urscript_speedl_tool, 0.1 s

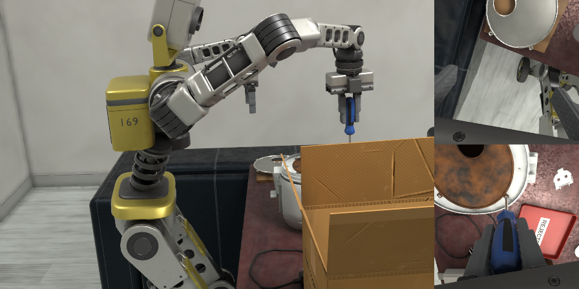R 310 495 1551, 1 100 0, 99 -1 15, 24. L 73 576 2020, 0 100 0, 6 0 -100, 110. Base. Camera 817, -2 33 94, 100 7 0

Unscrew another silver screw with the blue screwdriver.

speedl(in_tool([0.000, 0.000, 0.000, 0.03, 0.01, -0.68]), a=5) # right
rq_move(255) # right
speedl(in_tool([0.000, 0.000, 0.000, 0.00, 0.00, 0.00]), a=5) # left
rq_move(0) # left
set_base([0.000, 0.000, 0.00])
